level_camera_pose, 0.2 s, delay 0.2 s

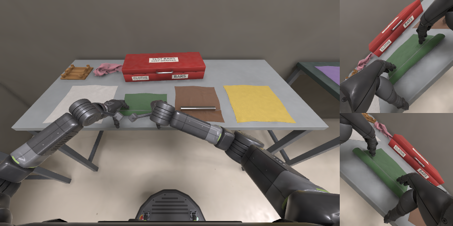R -66 504 394, -3 99 14, -21 -14 97, 96, tips 15 -12 123, 21 106 124, 4 106 126, -13 107 122, -28 101 104. L -240 503 397, 3 99 14, -20 14 -97, 96, tips 15 12 123, 21 -106 124, 4 -106 126, -13 -107 122, -28 -105 102. Base. Head 0 49. Camera 1395, 0 77 64, 100 0 0
R484626348497599514479486597096t500500500i500500500m500500500r500500500l500500500 L440626349503599514480514403096t500500500i500500500m500500500r500500500l500500500 B500500500 E500500

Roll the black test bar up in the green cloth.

R483629347497599513479486597096l499503498 L440629348504599514479514403096t500500501
